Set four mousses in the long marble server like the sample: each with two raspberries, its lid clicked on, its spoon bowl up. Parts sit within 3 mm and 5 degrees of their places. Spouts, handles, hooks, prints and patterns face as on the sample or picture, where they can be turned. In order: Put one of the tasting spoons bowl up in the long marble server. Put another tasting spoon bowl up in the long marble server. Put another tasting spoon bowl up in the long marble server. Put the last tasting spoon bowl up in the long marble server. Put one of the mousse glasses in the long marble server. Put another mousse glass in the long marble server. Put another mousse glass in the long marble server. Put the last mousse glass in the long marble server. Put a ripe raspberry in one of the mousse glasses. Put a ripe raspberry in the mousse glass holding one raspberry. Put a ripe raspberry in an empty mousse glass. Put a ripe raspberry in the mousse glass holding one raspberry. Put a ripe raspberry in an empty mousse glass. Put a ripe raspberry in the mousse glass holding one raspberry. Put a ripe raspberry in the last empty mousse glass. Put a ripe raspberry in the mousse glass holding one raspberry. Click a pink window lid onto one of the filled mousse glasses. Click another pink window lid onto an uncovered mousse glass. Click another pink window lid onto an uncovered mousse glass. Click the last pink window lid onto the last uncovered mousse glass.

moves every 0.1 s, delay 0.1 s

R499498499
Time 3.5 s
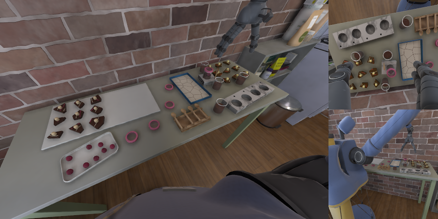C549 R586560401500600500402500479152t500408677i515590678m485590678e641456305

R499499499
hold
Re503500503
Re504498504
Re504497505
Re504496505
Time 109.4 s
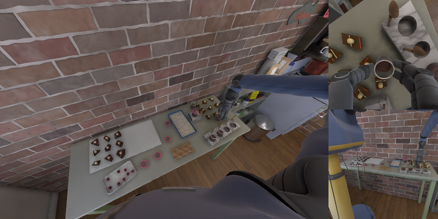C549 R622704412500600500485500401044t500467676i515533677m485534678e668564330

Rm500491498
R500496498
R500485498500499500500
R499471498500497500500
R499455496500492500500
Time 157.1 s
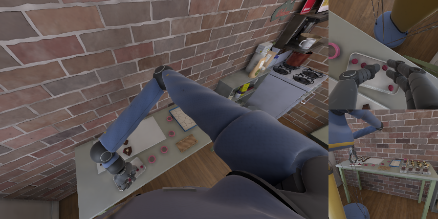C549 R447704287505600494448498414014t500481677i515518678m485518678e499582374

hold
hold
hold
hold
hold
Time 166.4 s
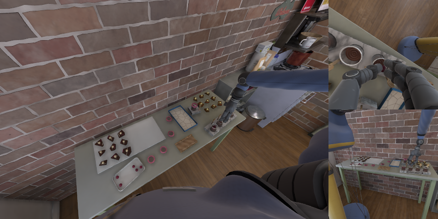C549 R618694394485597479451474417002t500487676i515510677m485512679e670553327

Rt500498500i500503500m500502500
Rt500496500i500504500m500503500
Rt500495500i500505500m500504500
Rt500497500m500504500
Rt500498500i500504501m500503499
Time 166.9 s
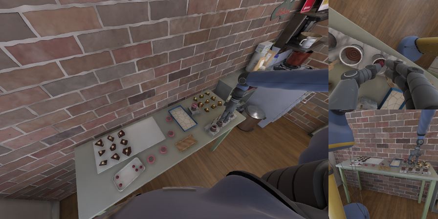C549 R618694394485597479451474417008t500484677i515513677m485515679e670553327

Rm500501499
hold
hold
R493489495
R485481488
R471487477501500499500
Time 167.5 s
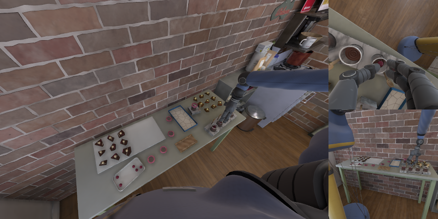C549 R617693393485597479451474417014t500481677i515517678m485518678e671553326

R457497466501500498500e501500498
R451502461e499501503
R449503461500500499500
R450503461501500499500
R450503462501500499500
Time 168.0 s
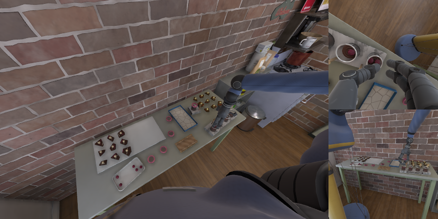C549 R599690378488597481450477416014t500481677i515517678m485518678e672552325

R449503462501500499500e488504518
R448503463501500499500e482504525
R447503467501500499500e479506528
R445503469e473510532
R445503470500500499500e470511535
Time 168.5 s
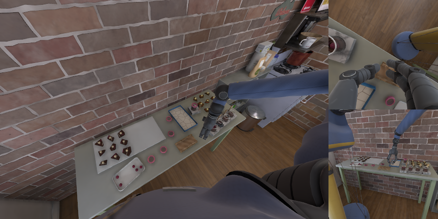C549 R568693356491598484449482416014t500481677i515517678m485518678e663555337

R445502470501500499500e462512538
R445503470501500499500e459512539
R444503470501500499500e451513541
R446503471501500499500e448513539
R447502472501500499500
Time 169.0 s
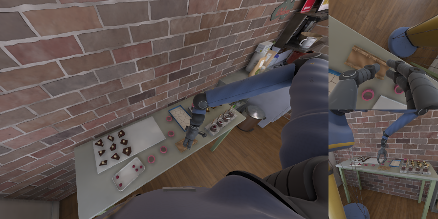C549 R538695340494599485449484416014t500481677i515517678m485518678e639561361

R449502472501500499500
R449503473501500499500
R450503474501500499500e436516526
R450502474501500499500e430512523
R450502473501500499500e430514518
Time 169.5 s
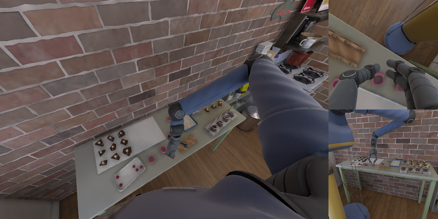C549 R511697325497599487448488415014t500481677i515517678m485518678e602571379

R450503473501500499500e431516513
R449503474501500499500e429514509
R448503474501500499500e427513504
R446503474501500499500e427514499
R444503476501500499500e428511495
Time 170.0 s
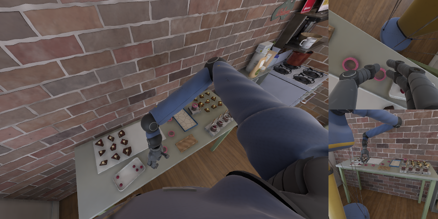C549 R483699310499599489448490415014t500481677i515517678m485518678e559578386

R442503478502500499500
R441503480502500499500
R440503480501500499500
R441503481501500499500e439505482
R442503481502500499500
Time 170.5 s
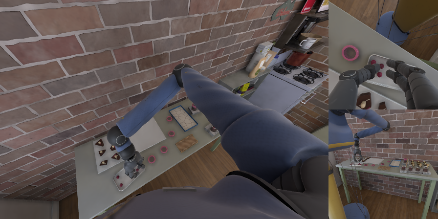C549 R455701300502600491448494415014t500481677i515517678m485518678e520584381

R445503482502500499500e443496479
R454504485e449484481
R468506490501500500500e465487486
R482508494
R494505497
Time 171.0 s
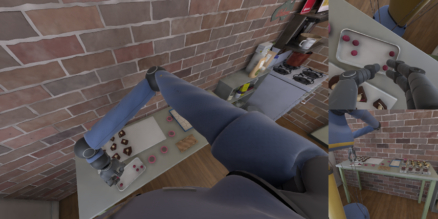C549 R427704291505600493448497415014t500481677i515517678m485518678e490580370

hold
hold
hold
hold
hold
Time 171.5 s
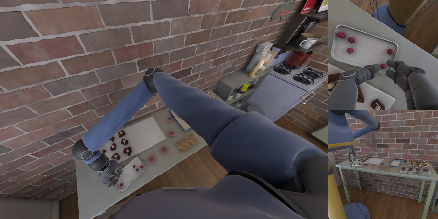C549 R424706290505600493448497415014t500481677i515517678m485518678e488582368

hold
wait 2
R500500499
R501500499
R501500499
hold
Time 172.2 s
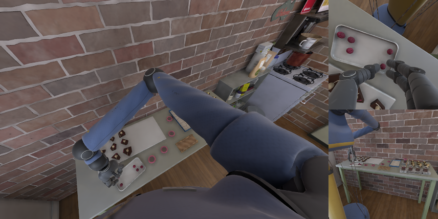C549 R424706290505600493448497415014t500481677i515517678m485518678e489582369

hold
R499506499
R499512499500499499500
R499512499
R499508500
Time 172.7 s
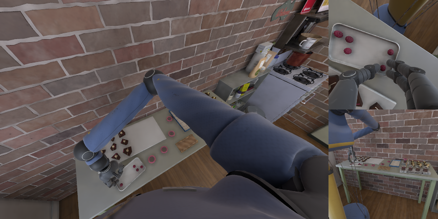C549 R424710290505600493448497414014t500481677i515517678m485518678e488584368

R500504499
hold
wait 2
Rt500505500i500495500m500495500
hold
Rt500505500i500495500m500495500
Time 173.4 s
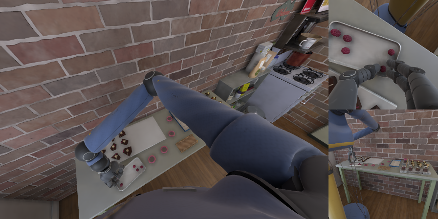C549 R424712290505600493448497414012t500482677i515517678m485517678e488585367

Rt500505500i500495500m500495500
Rt500503500i500495500m500499500
Rt500500499i500495500
Rt500502499i500500499m500497499
hold
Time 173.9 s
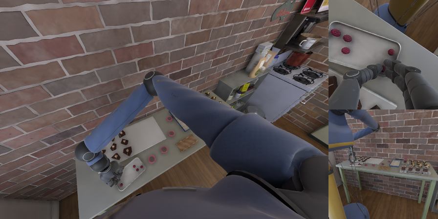C549 R424711290505600493448497414002t500486677i515509678m485514679e488585367

Rt500503499i500501499
Rt500503499
Rm500497499
hold
hold
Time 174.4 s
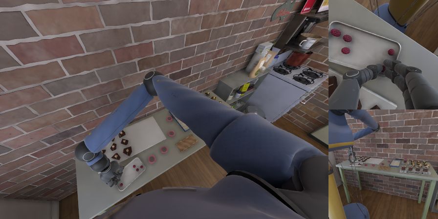C549 R424711290505600493448497414001t500487677i515509677m485513679e488585367

R504489500
R511479502501499500500
R527477508501498500500
R543479513501497499500e532479521
R552480516501496499500e538478522
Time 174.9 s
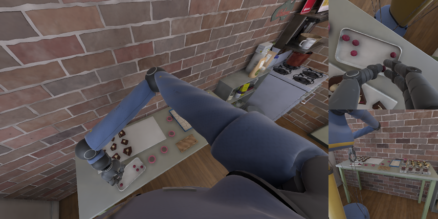C549 R430705292505600495450498414001t500487677i515509677m485513679e493580371

R554481517501496499500e541478521
R555481516501496499500
R555481516502496498500
R555481517502496498500
R554482517501496498500e550477515
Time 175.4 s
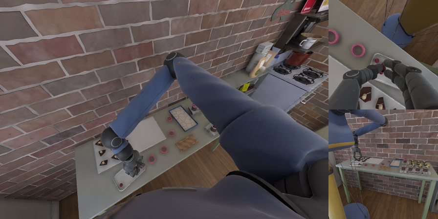C549 R456695301506600497456500410001t500487677i515509677m485513679e515568382

R554485520501496498500e554478513
R555490522501496498500e558483509
R554494524501496498500e563486507
R553497526502496498500e566488505
R553499527502496498500e568489500
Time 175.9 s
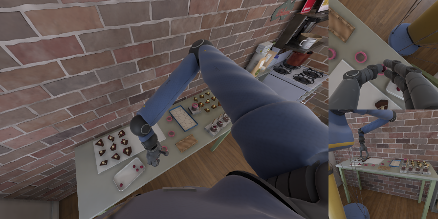C549 R487688313507600500463503407001t500487677i515509677m485513679e545558389

R552499527502496498500e572490497
R553499527501496498500e575490492
R553499527501496498500e576489488
R552498526502496498500
R552497527502496498500
